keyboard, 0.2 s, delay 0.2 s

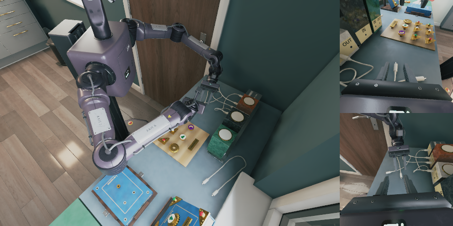R 151 670 576, 35 57 74, 91 0 -42, 40. L 223 784 680, -32 58 -75, -92 0 39, 40. Base. Camera 835, 0 80 60, 100 0 0

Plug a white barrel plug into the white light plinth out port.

-
